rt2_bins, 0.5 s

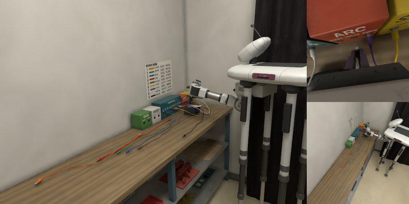R 886 -91 62, 41 12 -91, 28 -96 0, 14. Base. Camera -655 1452 668, 79 -56 -26, -59 -80 -7

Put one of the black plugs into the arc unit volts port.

0 131 129 127 128 128 128 255 128 128 128
